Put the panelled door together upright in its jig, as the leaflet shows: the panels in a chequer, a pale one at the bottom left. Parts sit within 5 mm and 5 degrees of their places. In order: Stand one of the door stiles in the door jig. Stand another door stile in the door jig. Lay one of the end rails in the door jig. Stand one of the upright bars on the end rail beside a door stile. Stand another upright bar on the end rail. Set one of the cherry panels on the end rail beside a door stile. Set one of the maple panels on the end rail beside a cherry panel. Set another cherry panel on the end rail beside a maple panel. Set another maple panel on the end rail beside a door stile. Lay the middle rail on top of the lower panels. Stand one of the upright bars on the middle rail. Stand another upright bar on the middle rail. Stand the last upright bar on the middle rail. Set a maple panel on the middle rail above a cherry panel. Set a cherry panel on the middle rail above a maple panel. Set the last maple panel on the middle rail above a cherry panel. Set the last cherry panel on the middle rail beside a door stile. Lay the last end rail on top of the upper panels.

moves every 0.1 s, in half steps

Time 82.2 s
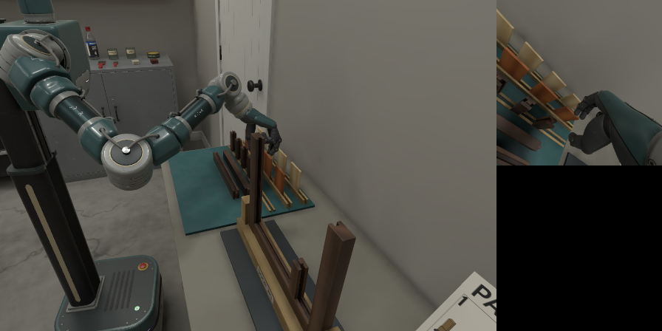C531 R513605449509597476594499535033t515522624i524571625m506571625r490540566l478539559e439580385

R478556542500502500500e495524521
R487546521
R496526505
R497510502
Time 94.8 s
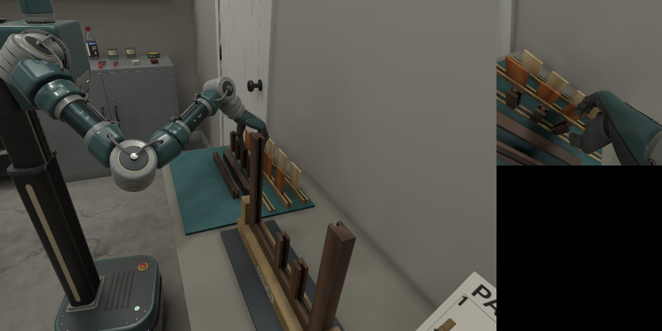C531 R504609467500600500594500534033t515522624i524571625m506571626r490540566l479539560e438586392

R501530512
R497518499
hold
hold
hold
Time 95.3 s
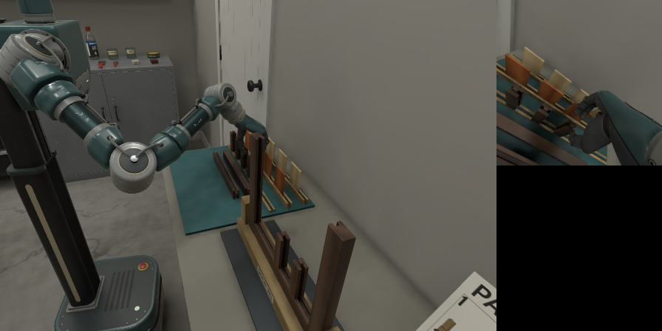C531 R505614469500600501594500534033t515522624i524571625m506571626r490540566l479539560e437588393

R497508502
R497520502499498498500
R496532501
R498534501
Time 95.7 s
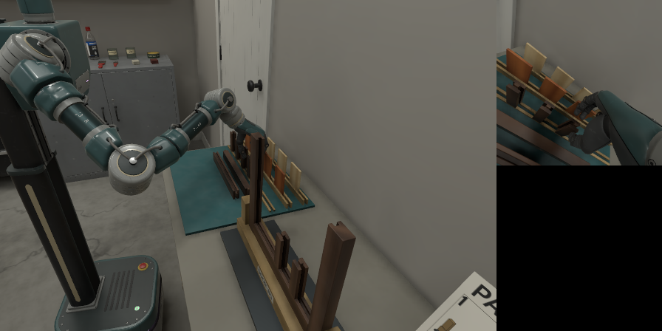C531 R505617469500600501594499535033t515522624i524571625m506571626r490540566l479539560e436589393

R497532499e494504495
R498524501
R498512501
hold
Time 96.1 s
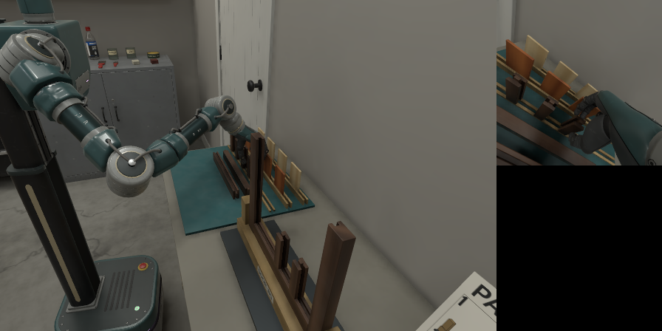C531 R505622468500600501594500535033t515522624i524571625m506571626r490540566l479539560e435590392

hold
hold
Rt500503500i500497500m500496499
Rt500505500i500495500m500494499
hold
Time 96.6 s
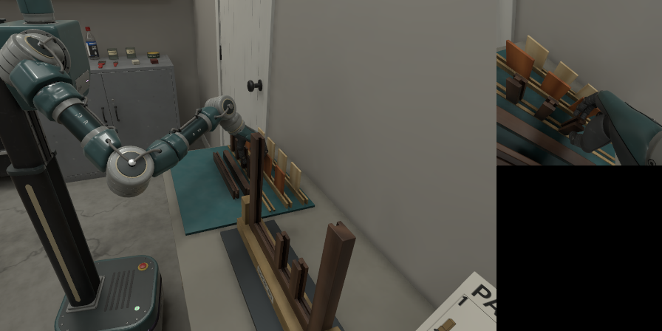C531 R505622469500600501594499535026t515526624i524567625m506567625r490540566l479539560e435590392

Rt500504500i500495500m500496500
Rt500504500i500495500m500496500
Rt500504500i500495500m500496500
Rt500504500i500495500m500496500
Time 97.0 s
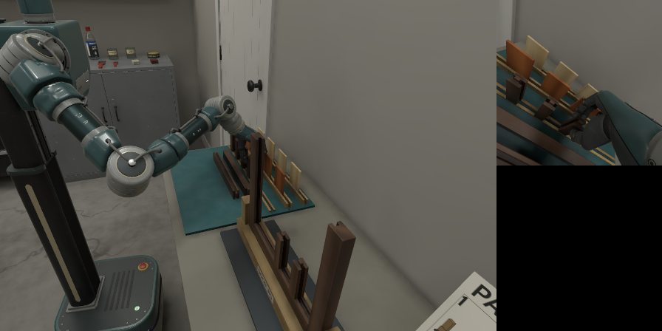C531 R505622469500600501594499535018t515529625i524562626m506562625r490540566l479539560e435590392

Rt501500500i500499500m500501500
Rt501506498i499498499m500499499l500500499
Rt501512496i499496498m500496498r500500497l500500497
R498498501t501515496i499493498m500494498l501500497
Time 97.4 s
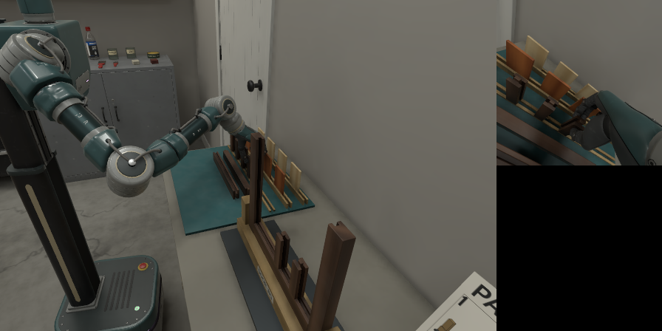C531 R505622469500600501594499535016t515531624i523562625m506562625r490540564l479539558e435590392

R498486501t501513497i499492498m500494498r500500497
R501470497m500493498r500500497l501501497
R506454481t501512496
R515448458t501513496r500500497l500500498
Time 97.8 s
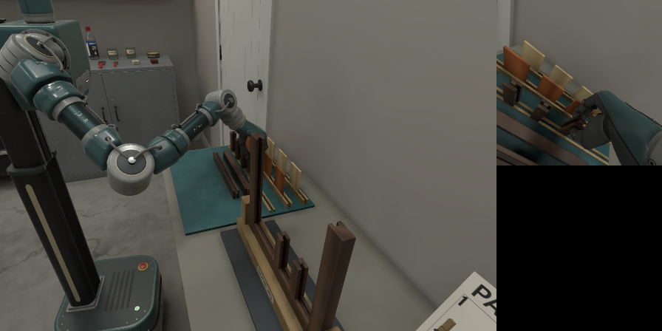C531 R506616466500600501594499535015t515531624i524561626m507562625r490540561l479540555e436588391

R527446433r500500497l500500498
R535446413
R540446402501500502500
R541444400r500501498l500501498
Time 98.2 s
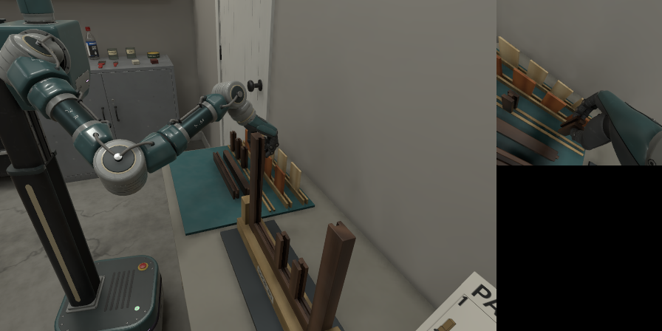C531 R514606449500600501594500535015t515531624i524561626m507562625r490540558l479540553e436582383

R542444401
R542446401
R542444401r499501499l500501499
R541444400
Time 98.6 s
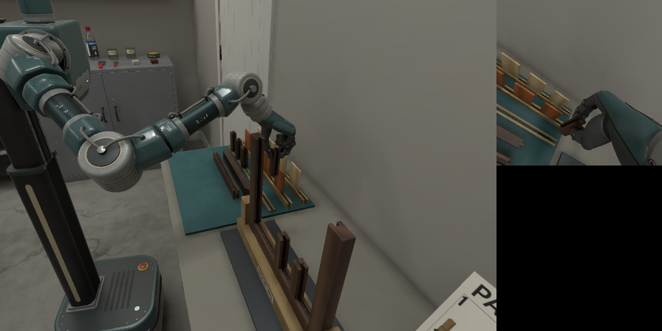C531 R522597431500600501594500535015t515531624i524561626m507562625r490541557l479541551e436574375

R538446399
R534452397m499494497r500502499
R522464390
R510474387499502498500
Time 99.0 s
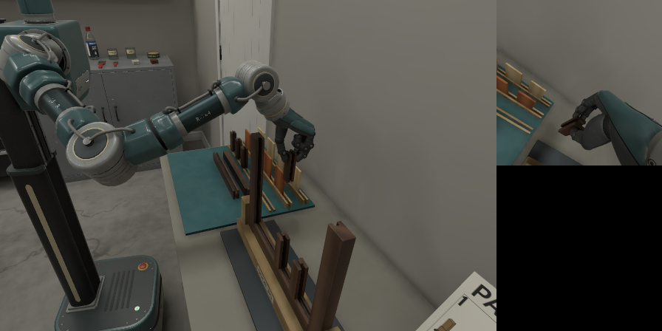C531 R530587407499600501594500535015t515531624i524561626m506562625r490543556l478541551e435567370

R489492384e467478455
R471512389e454484447
R450534401
R436548417
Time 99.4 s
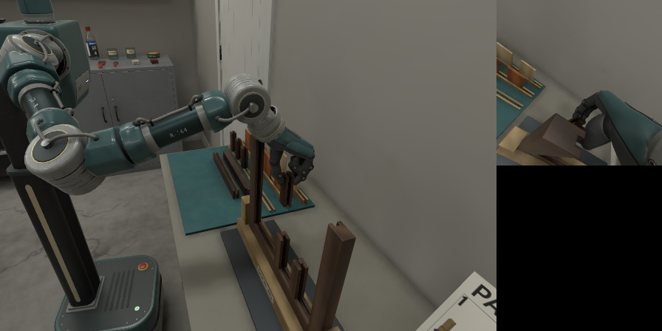C531 R524591385500600501594500534015t515531624i524561626m506562625r490543556l478541551e426564360

R435556433
R444556446
R465550470
R485538489
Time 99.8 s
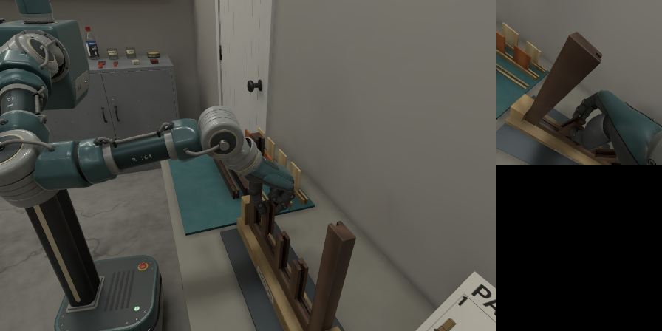C531 R515600376500600501594500534015t515531624i524561626m506562625r490543556l478541551e412563351

R497522502
hold
hold
R496498501
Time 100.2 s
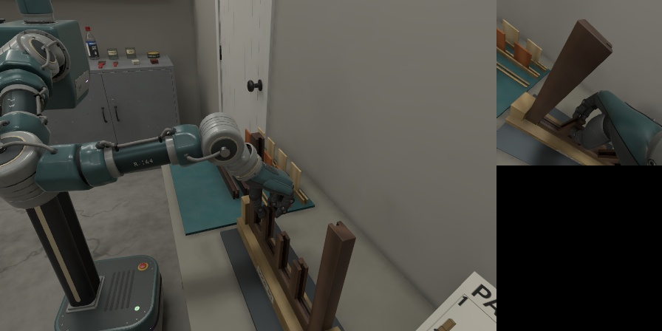C531 R515603376500600501594500534015t515531624i524561626m506562625r490543556l478541551e412563351

hold
hold
R498504501
R499510503502500499500
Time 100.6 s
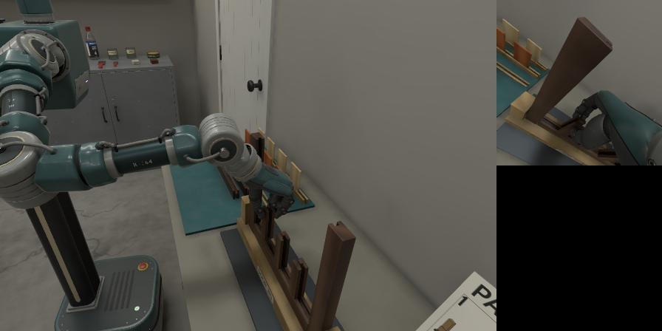C531 R515604376500600501594500534015t515531624i524561626m506562625r490543556l478541551e412563351

R498514504
R497512502502500499500
R497510502
R498506501
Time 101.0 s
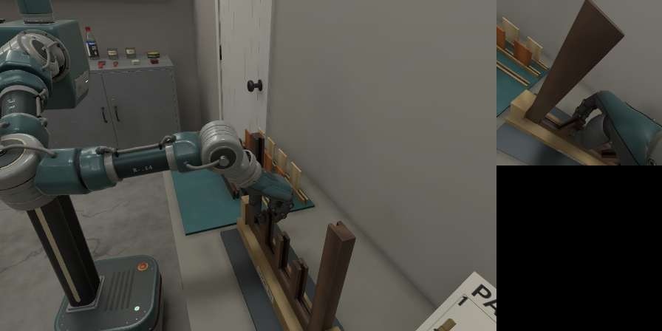C531 R515607376500600502594499534015t515531624i524561626m506562625r490543556l478541551e411564351

hold
R497500502
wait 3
Rt500506498i500496499m500497499
Rt500499500i500499500m500499500
Ri500501500m500501500
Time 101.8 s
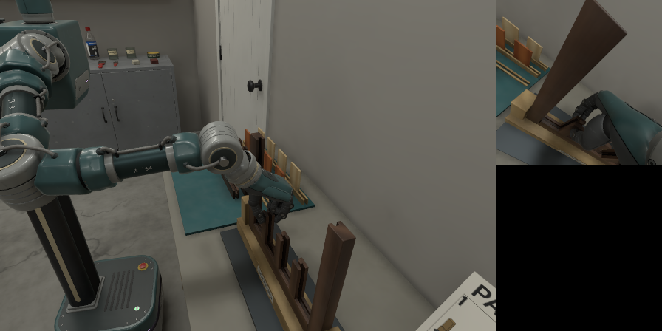C531 R515607376500600502594499534017t515529624i524562626m506562625r490543556l478541551e411565351

Rt500499500i500502500m500502500
Rt500499500i500503500m500503500
Rt500498500i500503500m500503500
Rt500494500i500508500m500507500r500498504l500500502
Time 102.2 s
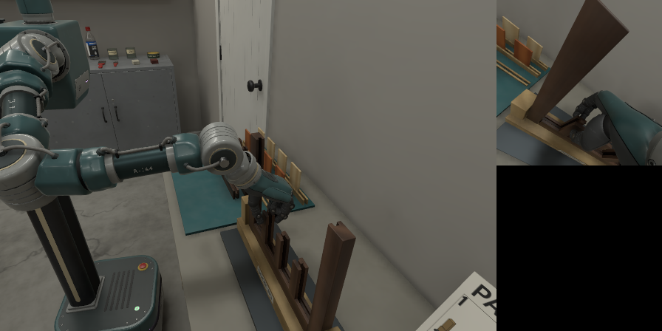C531 R515607376500600502594499534023t515528624i524565626m506565625r490543556l478541551e411565351

Rl500499503
Rr500498507l501498506
Ri500501500l500499504
Rr500500504
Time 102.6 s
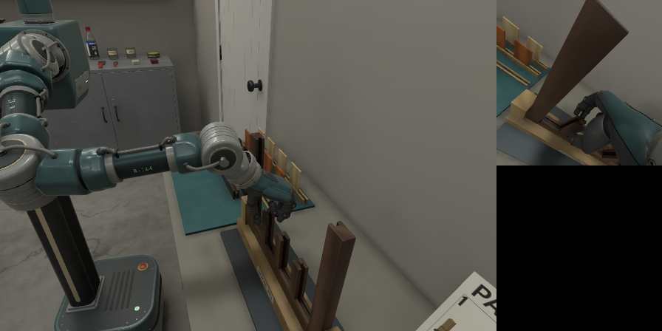C531 R515607376500600502594499534033t514523624i524571626m506571625r490541563l478540556e411565351

Rr500500502l500500502
Rr500500502
hold
Rr500500502l501500501
hold
Rl500500501
R498496501
R497486502
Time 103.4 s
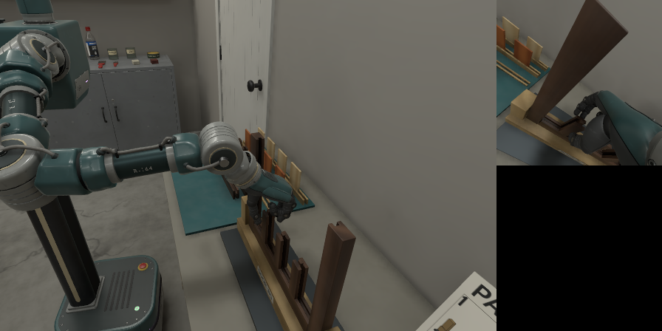C531 R515607376500600502594499534033t514523624i524571626m506571625r490541566l478540559e411565351

R498470504
R503442508499500498500
R512422514496500498500
R533416531489500495500
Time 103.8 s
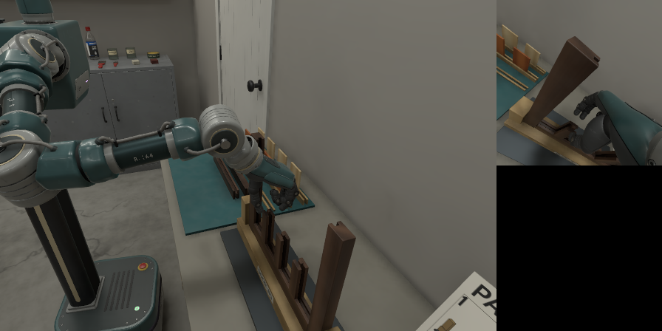C531 R516597377501600501594499534033t514523624i524571626m506571625r490541566l478540559e413562351

R553422549481500494500
R566428561478500493500
R569430569477500494500
R563436578478500493500
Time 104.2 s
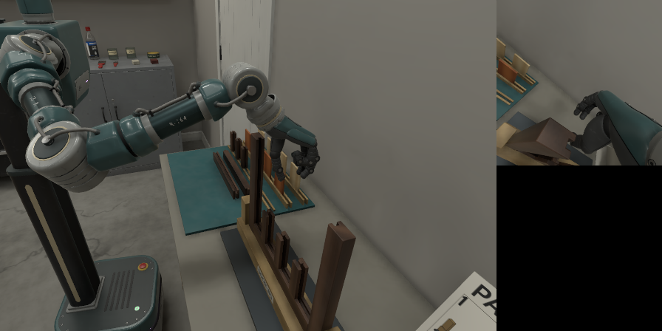C531 R528583387505599488594499534033t514523624i524571626m506571625r490541566l478540559e429562362

R556446590478500493500
R543466602481500494500
R533484613486500493500
R517504617489500495500
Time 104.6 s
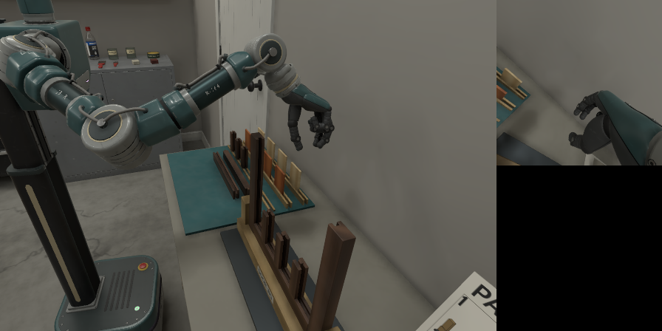C531 R538575406510596475594499534033t514523624i524571626m506571625r490541566l478540559e443560376

R504520616
R492536612497500499500
R484548608496500498500e515524543
R473562598492500496500
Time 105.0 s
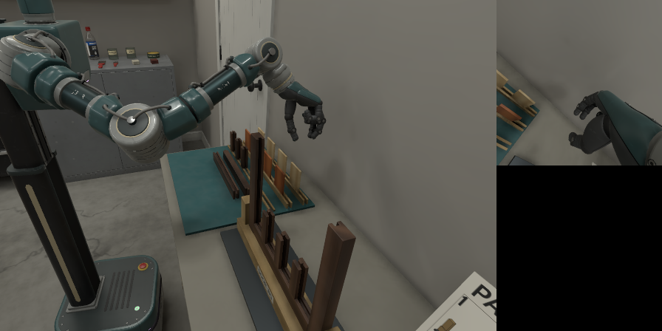C531 R538581428511595472594499534033t514523624i524571626m506571625r490541566l478540559e448564387

R466576589487500495500
R460588573481500494500
R458594563477500494500
R462594548478500493500
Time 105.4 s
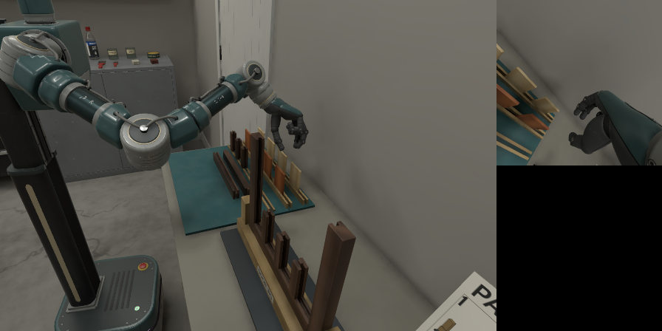C531 R531598443515591461594499534033t514523624i524571626m506571625r490541566l478540559e447572393

R470586537484500494500
R482564520491500497500
R491542508
R497518502
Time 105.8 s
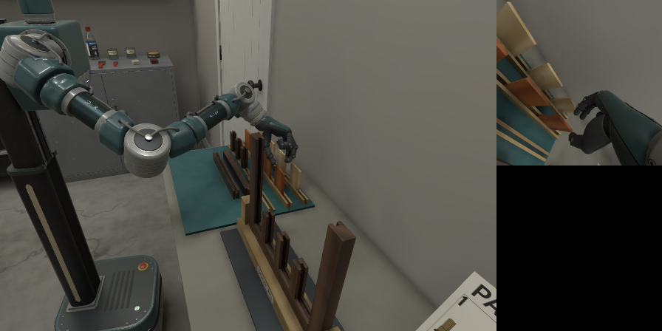C531 R527612448517587454594500534033t514523624i524571626m506571625r490541566l478540559e445579397

R497506502
hold
hold
R498508501t501503500i500496499m500498500
R498518501t501505500i500494499m500496500
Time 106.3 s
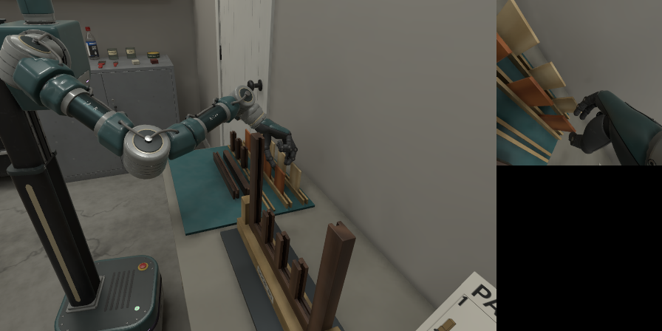C531 R527613448517587454594500534032t515523624i524570625m506570625r490541566l478540559e445579397

R498530501i500495500m500496500
R497534502t500504500i500497500m500496500
R496532501i500499500m500499500r500500499
R497524502t500501500i500499500m500499500
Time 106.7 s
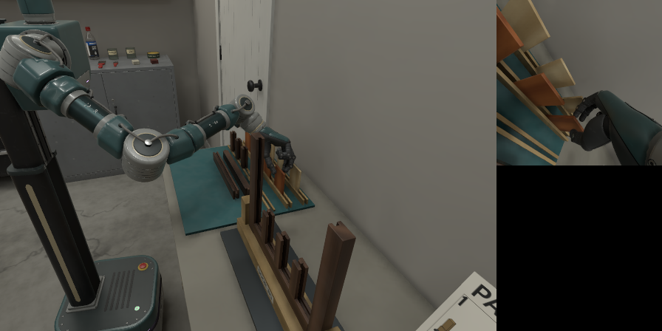C531 R527620448517587454594500534021t515529624i524565625m506566625r490541566l478540559e443582397

R498512501t500502500i500499500m500499500
R498504501t500508498i499496499m500496499r500500498l501500499
Rt500501500i500499500m501500500r500499500l501500500
Rt500498501i500501501m500500501r500500501
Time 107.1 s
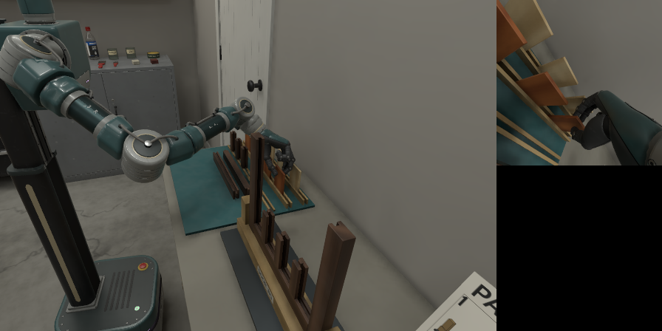C531 R527621448517587454594500534016t515532624i524563625m506564625r490540565l479540559e443583397

Rt500496501i500502501m500501501
Rt500503500i500496500m500496500
Rt500505500i500494500m500495500
Rt500505500i500494500m500495500
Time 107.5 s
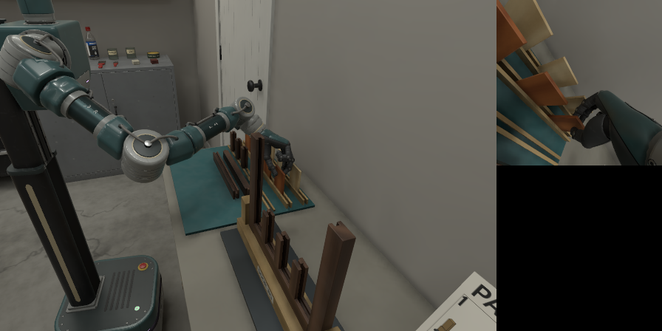C531 R527621448517587454594500534011t515534624i524560626m506561625r490540566l479540559e443583397

Rt500504500i500494500m500495500
Rt500504500i500494500m500495500
Rt500504500i500494500m500495500
Rt499500500i500498500m500495500
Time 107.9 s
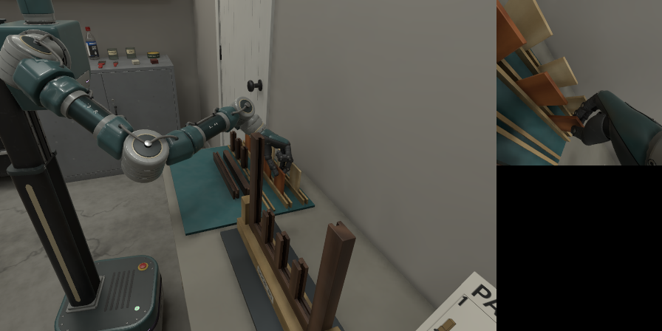C531 R527621448517587454594500534004t515536625i524554626m506555626r490540566l479540559e443583397

Rt500503499i499497499m500499499
Rt501509497i499495498m500498498r500500499l500500499
Rt501514495i499493497m500497497r500500497l500500497
R498492501t501515495i498493497m499495497
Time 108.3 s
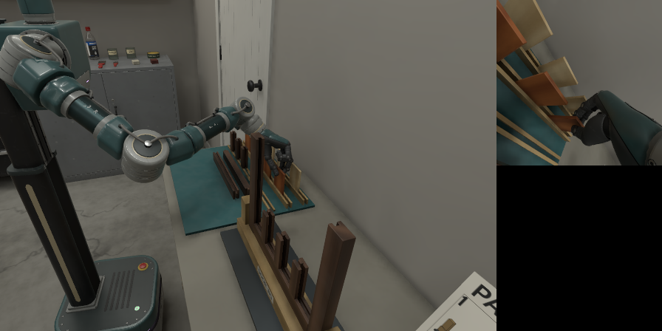C531 R527621448517587454594500534002t515537624i524554626m507555625r490540564l479540557e443583397

R498478501i498492497r500500497e505486497
R498458494t501513496r500500497l501501498e508478490
R499440484m500495498l501501498e509474482
R500428461r500500497l500501498
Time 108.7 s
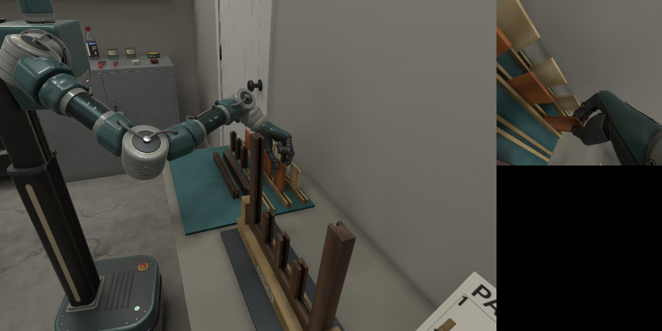C531 R527615446517587454594500534001t515538624i524553626m506555625r490540561l479540555e444579395

R504424435
R504428413r500501497l500500498
R505432405
R503434401r500501498l500501498
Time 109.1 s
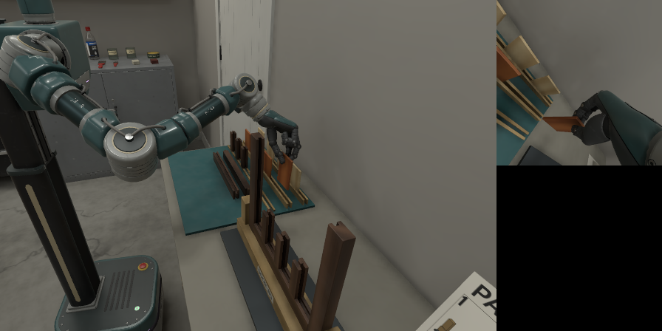C531 R529601430517587454594500534001t515538624i524553626m506555625r490541558l479541553e442573384

R503436398
R501438398r499501498e474458438
R501442395
R500446393
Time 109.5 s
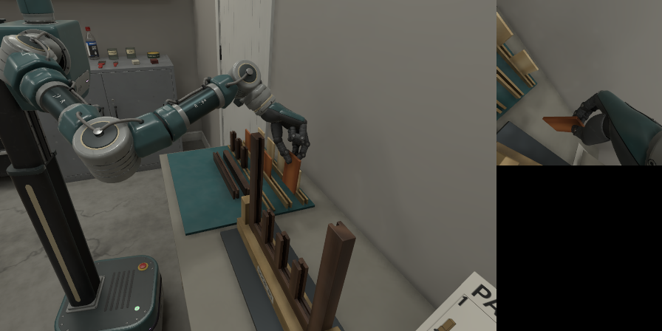C531 R530587407517587454594500534001t515538624i524553626m506555625r490542556l478542551e437565372

R499452392
R498454390
R497456389
R495460387
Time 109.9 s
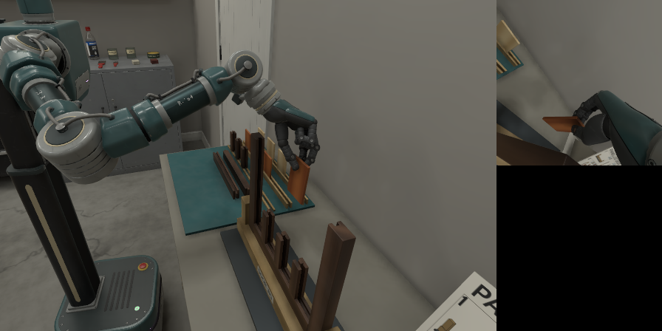C531 R530579384517587454594500534001t515538624i524553626m506555625r490542556l478542551e431559362

R495466387
R494474385
R493482384
R490490383
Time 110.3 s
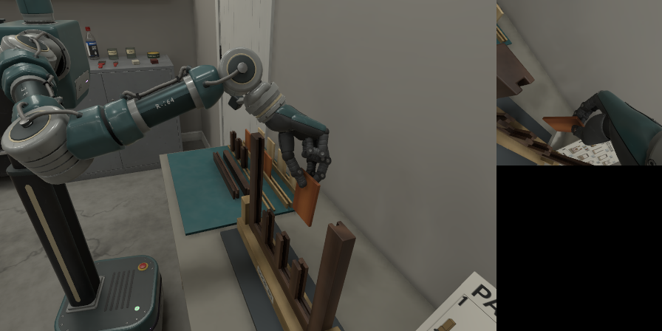C531 R530574361517587454594500534001t515538624i524553626m506555625r490542556l478542551e424554355

R488498383
R486508391t503513496r500501500l500500499
R486516405
R490524436
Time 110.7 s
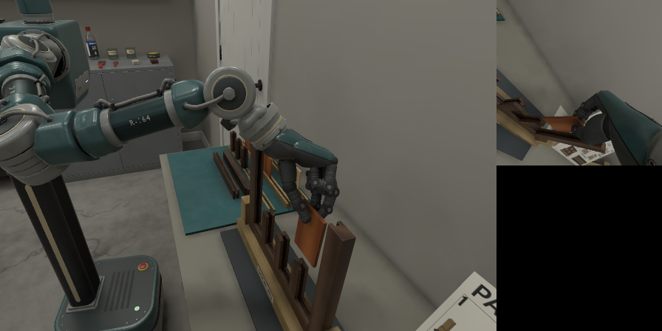C531 R528576341517587454594500534001t515538624i524553626m506555625r490543556l478542551e419552351

R496528469e492498496
R497524492
hold
hold
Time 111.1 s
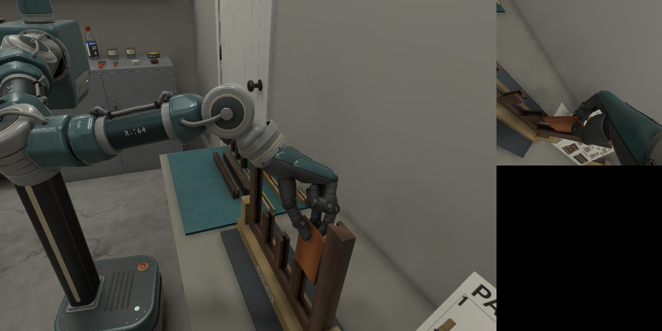C531 R528581337517587454594500534001t515538624i524553626m506555625r490543556l478542551e417552350

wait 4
R498498504
hold
hold
hold
R497498502499502498500
R498498501497502495500
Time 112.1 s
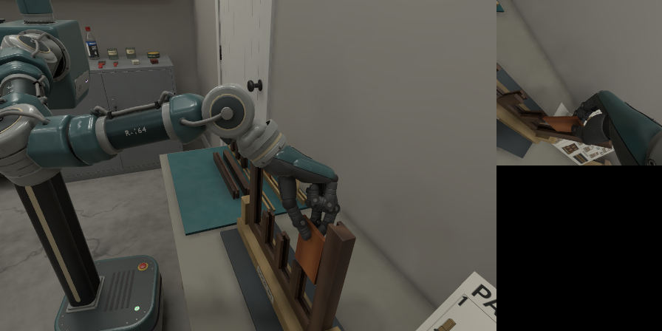C531 R528581337517587453594500533001t515538624i524553626m506555625r490543556l478542551e417552350

R498500501497504492500
R499500498497504492500
R501502494501502494500
R504500488503502498500
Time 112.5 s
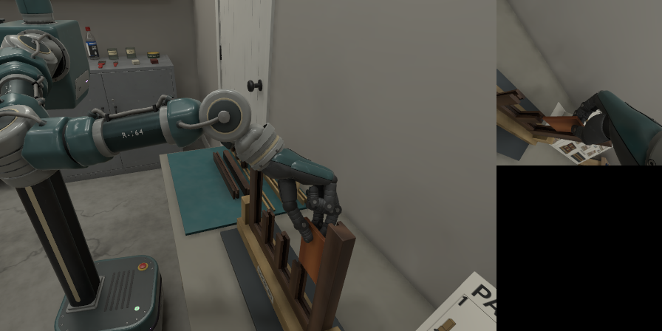C531 R529581336520586452595496532001t515538624i524553626m506555625r490543556l478542551e416552350

R504502488506502501500
R502500492
hold
hold
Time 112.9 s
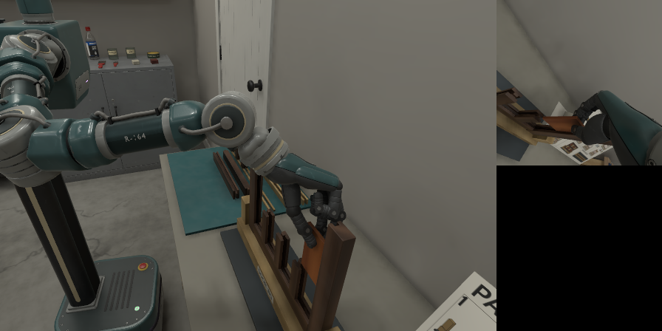C531 R530582334519587454595496531001t515538624i524553626m506555625r490543556l478542551e417552350

hold
hold
R497502502
R496508501
R496512501
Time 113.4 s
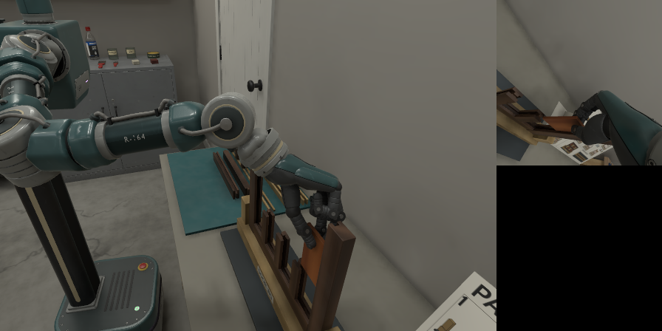C531 R530582334519587454595496531001t515538624i524553626m506555625r490543556l478542551e417553350

R498510501
R498508501
R498506504
hold
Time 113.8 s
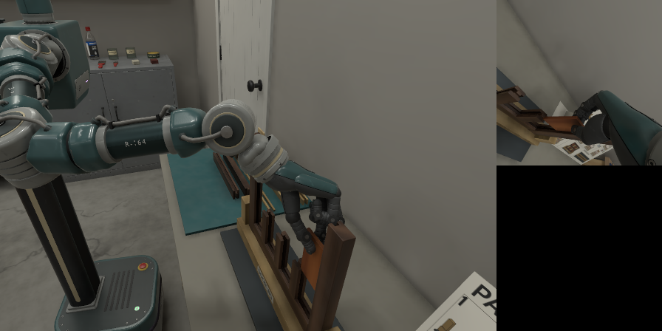C531 R530585334519587454595496531001t515538624i524553626m506555625r490543556l478542551e417553350

hold
R496498501
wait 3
R497508502
R498520504
